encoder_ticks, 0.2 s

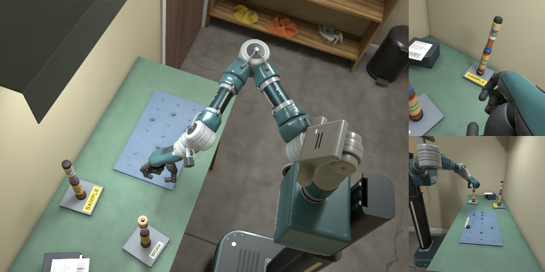R joints 107 52 -109 129 56 -51 95, 485 -25 208, 0 40 -92, 100 7 3, 22, tips 17 21 107, 17 73 107, 6 43 74, -10 40 66, -21 40 59. Torso joints 658. Camera 335 460 1332, 3 -52 -85, -97 -22 10
3263,2634,809,3510,2689,1467,3133,22,17,21,107,17,73,107,6,43,74,-10,40,66,-21,40,59,658

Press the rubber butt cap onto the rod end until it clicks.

3225,2732,793,3555,2611,1442,3170,22,17,21,107,17,73,107,6,43,74,-10,40,66,-21,40,59,658
